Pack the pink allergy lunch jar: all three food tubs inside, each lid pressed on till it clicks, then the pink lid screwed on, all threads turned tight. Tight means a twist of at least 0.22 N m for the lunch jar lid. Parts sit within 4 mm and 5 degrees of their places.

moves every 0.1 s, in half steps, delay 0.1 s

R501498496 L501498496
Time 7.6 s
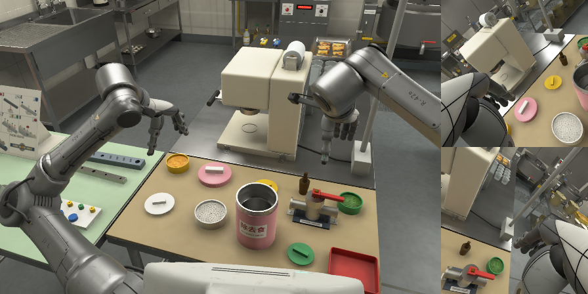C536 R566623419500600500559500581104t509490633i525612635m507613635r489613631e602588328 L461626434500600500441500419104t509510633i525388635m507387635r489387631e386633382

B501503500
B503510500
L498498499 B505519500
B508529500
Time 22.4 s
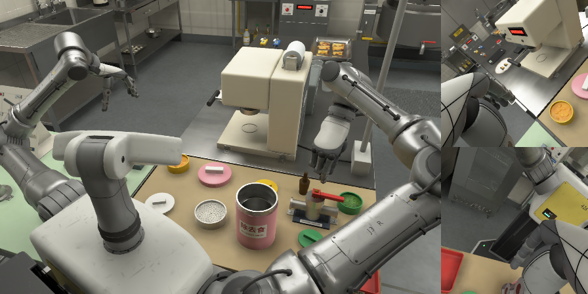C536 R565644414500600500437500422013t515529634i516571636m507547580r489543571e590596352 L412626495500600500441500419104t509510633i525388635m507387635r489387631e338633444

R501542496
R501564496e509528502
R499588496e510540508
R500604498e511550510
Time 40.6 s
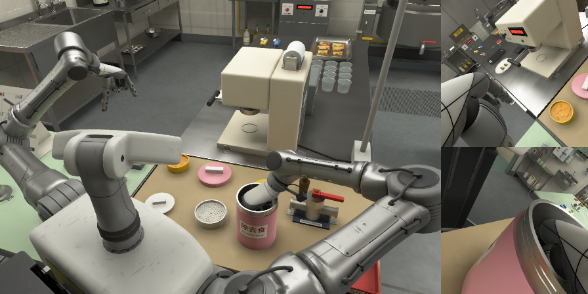C536 R521698421499600501402500482003t516536633i517563634m507547578r489544569e591615362 L412626495500600500441500419073t509510633i517388634m506453580r489456571e338633444

Rt499494502i499509502m499500502
Ri499509502m500500502
Ri499503501m500500502
Rt500499500
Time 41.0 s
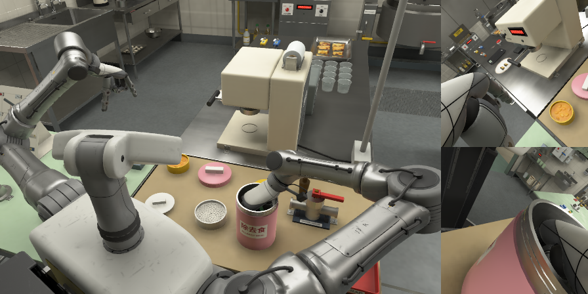C536 R521698421499600501402499482011t515531635i517569636m507547578r489544571e591615362 L412626495500600500441500419073t509510633i517388634m506453580r489456571e338633444

Rt500501500i499501500
hold
Ri500500499
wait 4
Ri500501501
Ri500502501
hold
Ri499500500
R499496496 L501498496t501496501i500507502
R499484496 L507502494500504500500t501493501i499510502
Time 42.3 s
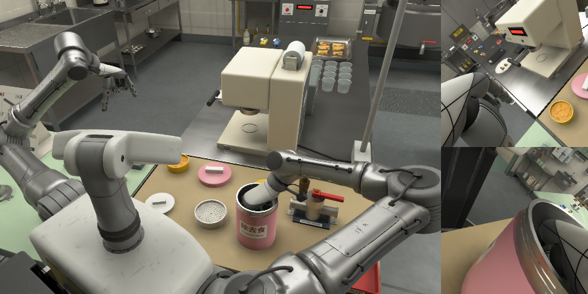C536 R520698421499600501402499482010t515532635i516570636m507547580r489544571e591615362 L412626495500600500441500419073t509510633i517388634m506453580r489456571e338633444

R501468498 L517506494500508500500t502490501i500513501
R501448498e497468495 L529514491500516500500t502490500i500511500
R501432498 L540520489500522500500t502491500i500509500
R499422496 L555528487500528500500t502491500i500509500
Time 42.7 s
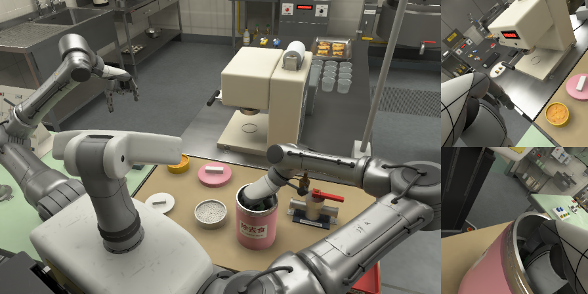C536 R521690421499600501402499482010t515532635i516570636m507547580r489544571e591612361 L417629495500600500435499424053t511498634i516403636m506453580r489456571e338633444

R499422496 L569534486501534498500t502490500i500510500
R501422498e494460491 L578542484501540498500t502490500i500509500
R501422498 L584546483500544498500t502490500i500509500
R500418498 L586546482500546498500t502491500i500510500
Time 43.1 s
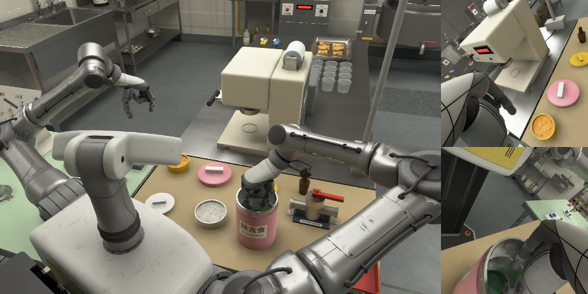C536 R521674421499600502402500482010t515532635i516570636m507547580r489544571e590603358 L431636492499600500418499443036t513486634i516415636m506453580r489456571e341632447

R505418497498502500500 L588546482500546498500t501492500i500511500
R517418492498514500500e500460471 L588546482501546498500t501493500i500507499e555536551
R532422486500526500500e507456449 L588546482501546498500t502492500i500506499
R549440480500540500500e516462427 L588546482499546496500t500499500i500506499
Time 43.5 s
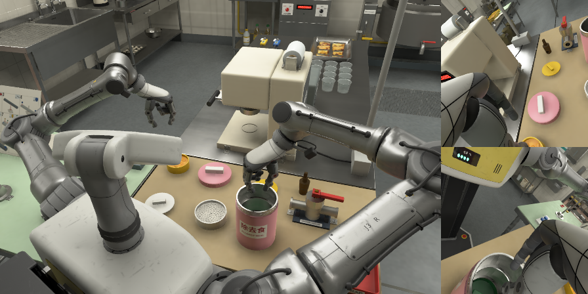C536 R523658421499600501401499488010t515532635i516570636m507547580r489544571e590595354 L448647489499600500404499472021t514476634i517426635m507453580r489456571e349632454

R562460475500550500500e519472413 L588546480500546498500t501488497i502517496m500500498r500500498
R570476474500556500500e519478405 L588546482501544498500t500499500i499500500m500500501r500500501
R574482473500560500500e515480404 L588546482501544498500t500499500i500498501m500500501r500500501
R573484471500560500500e509482406 L586546482500544498500t500490498i500505498m500500499r500500499
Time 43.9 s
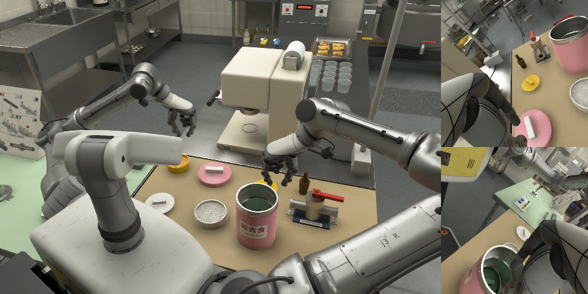C536 R535650417500600501403500523010t515532635i516570636m507547580r489544571e593588336 L466656486499600500400499503010t515470633i517434634m507453580r489457571e365643465

R571484471500560500500e504484409 L586546482500546498500t500501501i499496501m500499500r499500500
R572484473500560500500e500488412 L586546482501546498500t500501501i499495501r500500501
R572486473500560500500e495488417 L584546483502544500500m500500501r500500501
R572486473500560500500 L586548482502544500500
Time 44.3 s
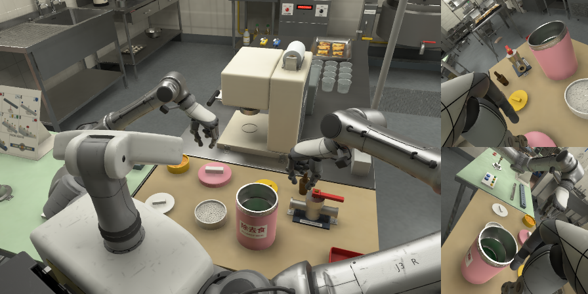C536 R550647412500600501422500562010t515532635i516570636m507547580r489544571e594585316 L484666483500600500406500535012t515469634i516430635m507452580r489457572e384652472

R569484472500560500500 L585546484500544500500
R572484473500560500500 L587546484500546498500
R572484473500560498500 L584546483501544498500
R572484473500560498500 L584546483502544500500
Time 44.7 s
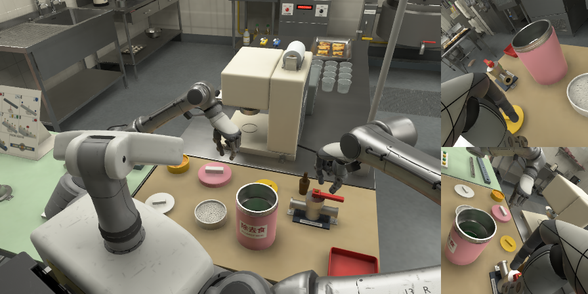C536 R565645406499600500454499589010t515532635i516570636m507547580r489544571e593584300 L502676480500600499423500563013t515470634i516429635m507453580r489456571e405658475

R570484474500560498500 L584546483502544500500
R570484474500560498500e491504459 L585546484502544500500
R570484476500560498500e492504467 L583546485502544500500
R568484476500560498500e494504473 L574544485501540498500
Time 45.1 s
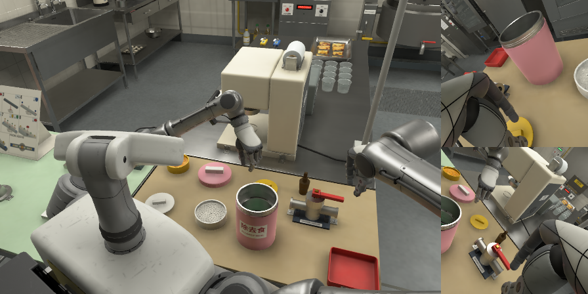C536 R580642401499600500496500600010t515532635i516570636m507547580r489544571e591586289 L519687477499600499446500584013t515470634i516429635m507453580r489456571e428659473

R566486476500556498500 L563544488501534498500
R559486478500550498500 L545544492502526500500
R545486483500542498500 L531538493502518500500
R530490489500530498500 L516528496
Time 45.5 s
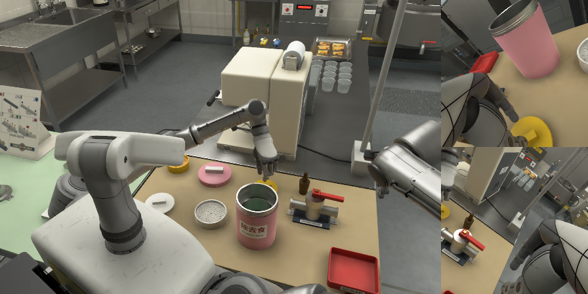C536 R594639397498600501533500594010t515532635i516570636m507547580r489544571e589587283 L532696475499600499467500594013t515470634i516429635m507453580r489456571e447658469

R519494492499518496500 L504518499501504498500
R507496496 L498510500
R500496498500502498500
hold
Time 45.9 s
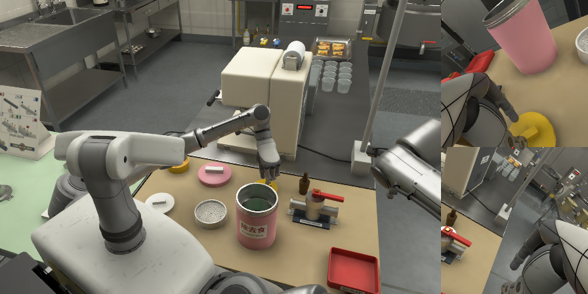C536 R598638395500600501544500590010t515532635i516570636m507547580r489544571e589588282 L534700475500600500470500595013t515470634i516429635m507453580r489456571e450659467

hold
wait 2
R494498501 L494496499
R492498502
L494496499
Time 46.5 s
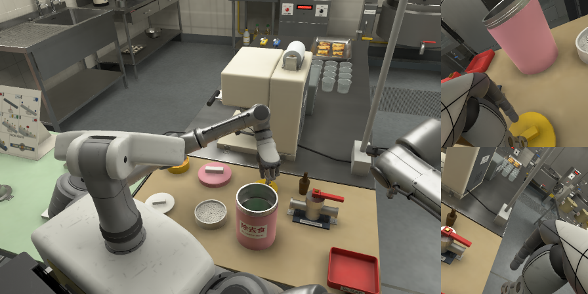C536 R598638396500600501544500590010t515532635i516570636m507547580r489544571e589588282 L533700475500600500470500595013t515470634i516429635m507453580r489456571e450659467

hold
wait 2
L498502499
L498508500
L498518500500502500500
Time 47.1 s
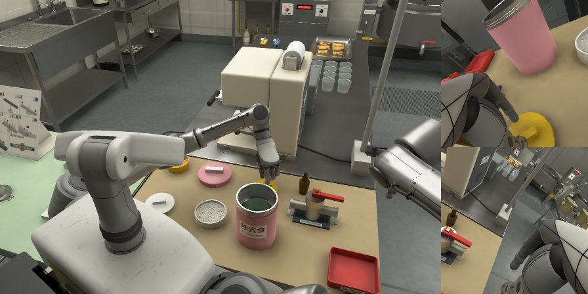C536 R597638396500600501544500590010t515532635i516570636m507547580r489544571e589587282 L533700475500600500469500595013t515470634i516429635m507453580r489456571e450659467

L498524500
L496528499
L496526499
L498520499
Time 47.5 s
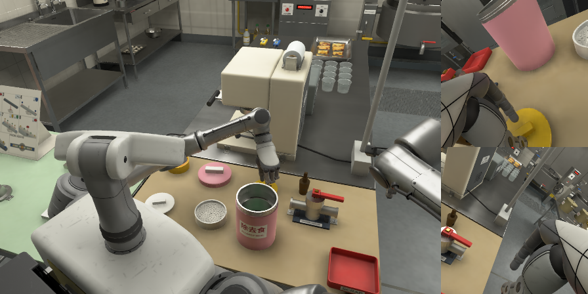C536 R597638396500600501544500590010t515532635i516570636m507547580r489544571e589587282 L533704475500600500470500596013t515470634i516429635m507453580r489456571e451661466

L498510500
L498504499
R498498500
hold
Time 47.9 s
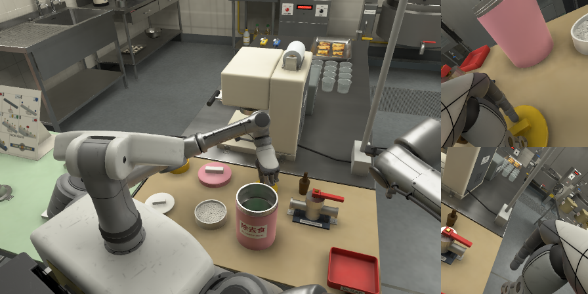C536 R597638396500600501544499590010t515532635i516570636m507547580r489544571e589587282 L533707475500600500470500595013t515470634i516429635m507453580r489456571e451662465

hold
Lt501498500i500501500
Lt501494500i500504500
hold
Li500505500
Lt501493500i500506500
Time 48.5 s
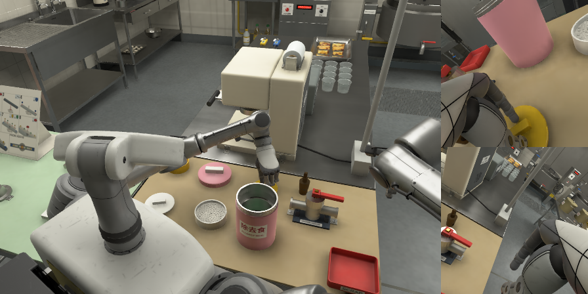C536 R597638396500600501544500590010t515532635i516570636m507547580r489544571e590587283 L533707475500600500470500595011t515469635i516430636m507453580r489456571e451662465

Li501506500
L496506501t501494500i501506500
Lt500499499i501508499
Li501509499
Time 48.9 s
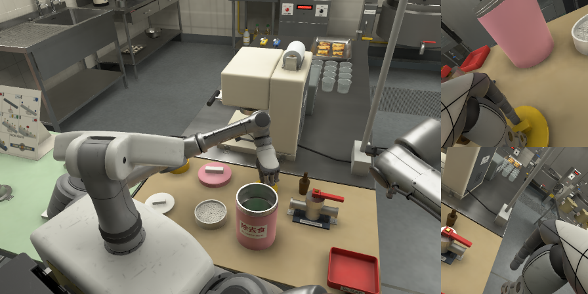C536 R597638396500600501544499590010t515532635i516570636m507547580r489544571e590587283 L534707475500600500470500595005t516465635i517433637m507453580r489456571e451662465

Li501510499
Li501510498
Lt502484495i503517493m500500499r500500499
Lt504471489i506529486m500500497r500500497
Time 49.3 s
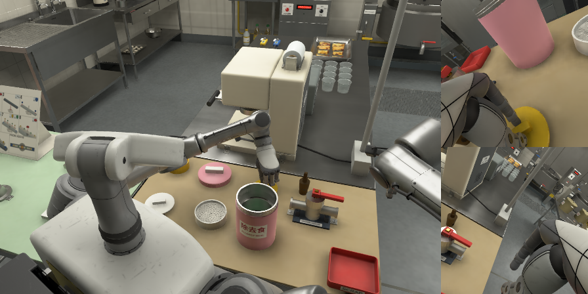C536 R597638396500600501544499590010t515532635i516570636m507547580r489544571e590587283 L534707475500600499470501596005t516466635i517437637m507453580r489456571e451662465

Lt505461482i508536479m500500496r500500497
L494504501t505462483r500500497
L494492501t504463483m500500497r500500497
L494478501t504463483m500500497r500500497
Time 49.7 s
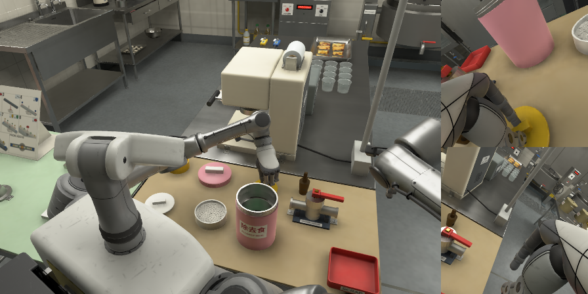C536 R597638396500600501544500590010t515532635i516570636m507547580r489544571e590587283 L534707475500600499470501595001t516464634i517440636m507453576r489456568e451662465

L496450501t504464483m500500497r500500497
L490428500t504464483i507535481m500500497r500499497
L473418508500496500500t504464483m500500497r500499497
L451426518500492502500t504464483m500500497r500499497
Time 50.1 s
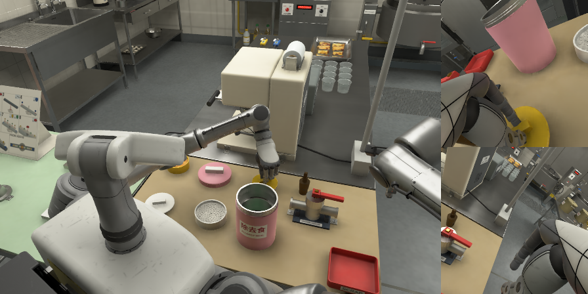C536 R597638396500600501544500590010t515532635i516570636m507547580r489544571e589587283 L533699476500600500470500595001t516463634i517440636m507453573r489456564e450659467

L425446532500486500500t504464483i507535480m500500497
L402470539498482500500t504464483m500499497r500499498
L386488547498480500500t504465483e393506525
L380494548498480500500t504464483r500498499e387504518
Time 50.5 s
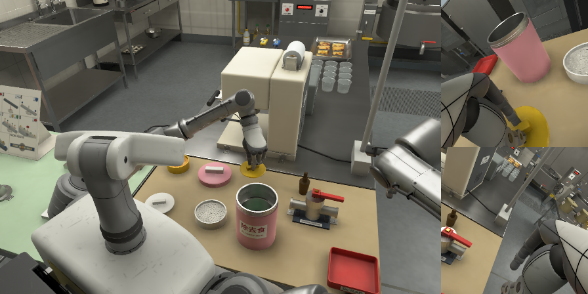C536 R597638396500600501544500590010t515532635i516570636m507547580r489544571e589587283 L519687481500600501462499592001t516463634i518440636m507452569r489455561e436657472

L378498551498478500500t504464483
L380500548498478500500t504464483
L380500548498478500500t504464483
L380500548499478502500t504464483
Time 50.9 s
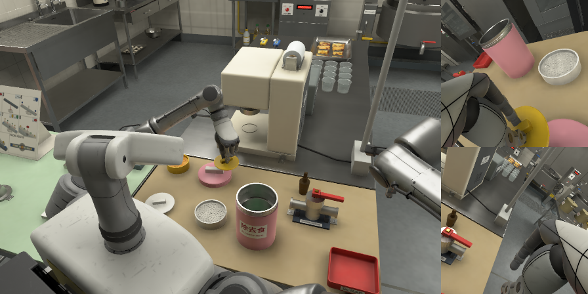C536 R597638396500600501544500590010t515532635i516570636m507547580r489544571e589587282 L496687491500600500448500586001t516463634i518440636m507452568r489453560e412658475

L380500550500478502500t504464483
L382500548500480502500t504464483
L384500547500480500500t504464483
L388502547500480500500t504464483
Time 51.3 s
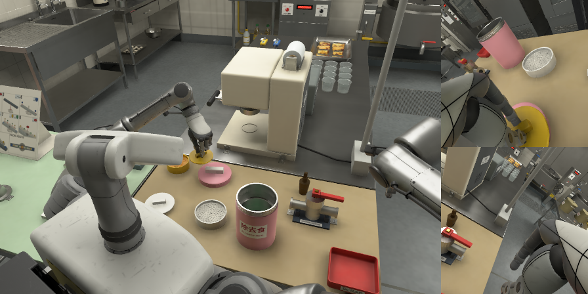C536 R597638396500600501544500590010t515532635i516570636m507547580r489544571e590587282 L471687501500600500436500577001t516463634i518440636m507452568r489453560e391657473

L404510539500482500500t504464483
L423518530499486502500t504464483
L453524517499492502500t504464483e475496491
L475522508500496502500t504464483
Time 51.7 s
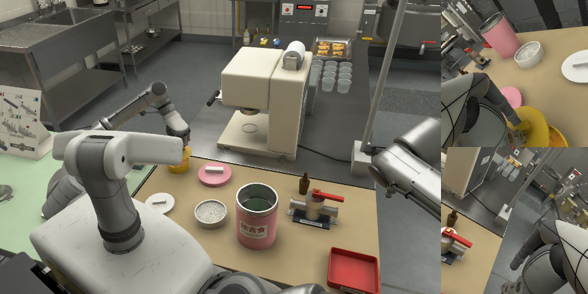C536 R597638396500600501544499590010t515532635i516570636m507547580r489544571e590587283 L451689510501600500427500568001t516463634i518440636m507452568r489453560e377656468

L492514500t504464483
L498504499t504464483
Lt504464483
Lt504464483
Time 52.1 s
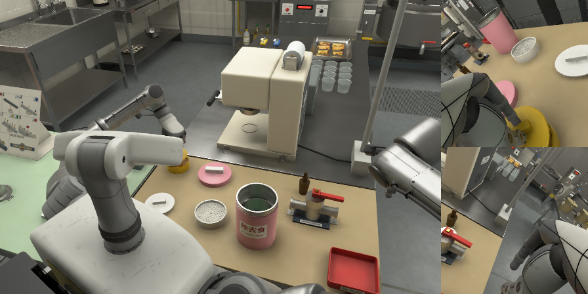C536 R597638396500600500544500590010t515532635i516570636m507547580r489544571e590587283 L448692511500600500426500567001t516463634i518440636m507452568r489453560e375655468

Lt504464483
Lt504464483
L501498498t504464483
L503498497t504464483
Lt504464483
Lt504464483
Lt504464483
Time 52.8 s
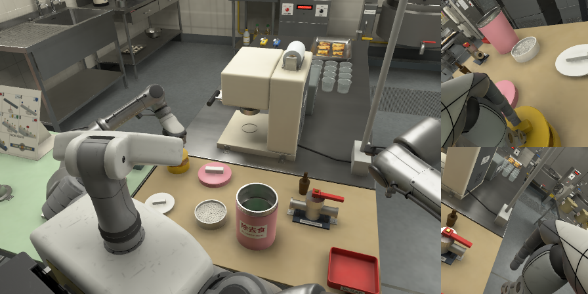C536 R597638396500600500544500590010t515532635i516570636m507547580r489544571e590587283 L449692511500600500426500567001t516463634i518440636m507452568r489453560e375655468

L499498496t504464483
L500502498t504464483
L500510502498500500500t504464483
L502518501496500501500t504464483i507535481
L502522500t504464483
L500520498t504464483
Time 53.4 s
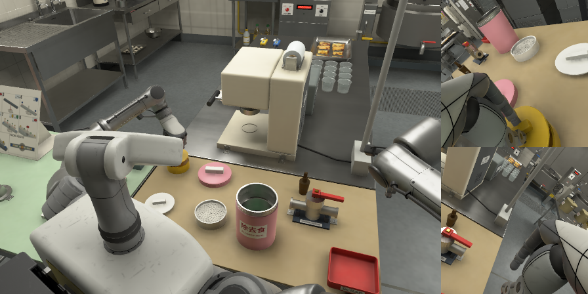C536 R597638396500600501544500590010t515532635i516570636m507547580r489544571e589587283 L449695511499600499426500567001t516463634i518440636m507452568r489453560e376657468

L498514499t504464483
L500510498t504464483
L500510498t504464483
L500510498t504464483
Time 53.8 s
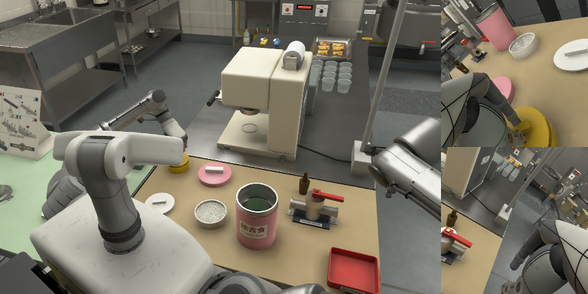C536 R597638396500600500544500590010t515532635i516570636m507547580r489544571e589587283 L449698512499600498426501567001t516463634i517440636m507452568r489453560e377658468

L500510498t504464483
L500510498t504464483
L500514498t504464483
L500516498t504464483
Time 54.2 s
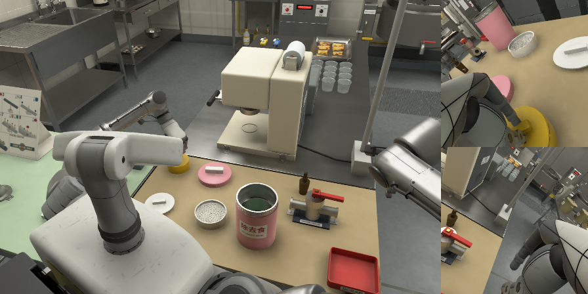C536 R597638396500600501544499590010t515532635i516570636m507547580r489544571e590587283 L449700512500600498426501567001t516463634i517440636m507452568r489453560e377659467

L500518498t504464483
Lt504463483
L498518499t504463483i507535480
Lt504463483
Lt504463483
Lt504463483
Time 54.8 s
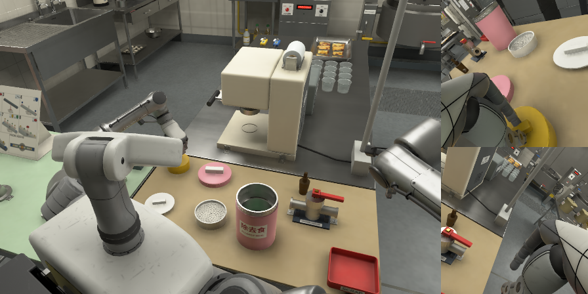C536 R597638396500600501544499590010t515532635i516570636m507547580r489544571e590587283 L449700511500600498426501567001t516464634i518440636m507452568r489453560e377659467

L498512499t505463483
L498500499t505463483
L498474499t504463483
L500440498t504464483
L501404494t505464483
L504382489t505464483
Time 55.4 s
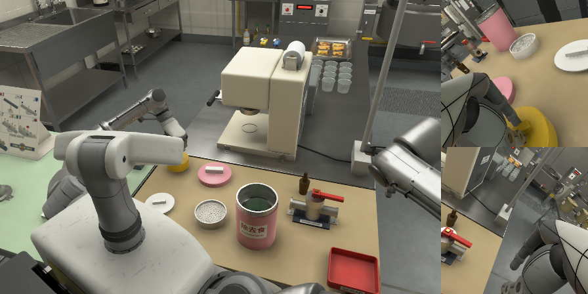C536 R597638396500600500544500590010t515532635i516570636m507547580r489544571e590588283 L449695512499600498426501567001t516463634i518440636m507452568r489453560e377657468

L515384476500504500500t505464483
L533400457500508500500t505464483
L553426434500512500500t505464483
L568448414500514500500t505464483
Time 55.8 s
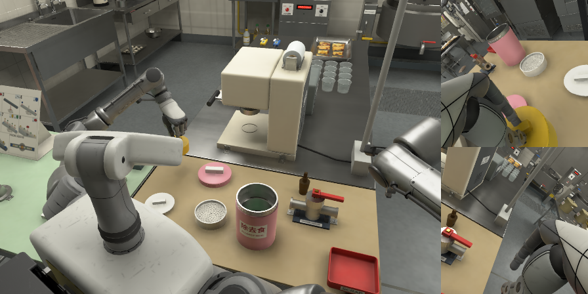C536 R597638396500600501544500590010t515532635i516570636m507547580r489544571e589587283 L452673507499600499427500569001t516463634i518440636m507452568r489453560e378648471

L577464400500516500500t505464483e536500512
L580470395498516500500t505464483e544500514
L580472395498518499500t505464483e555502516
L580474395498518499500t505464483
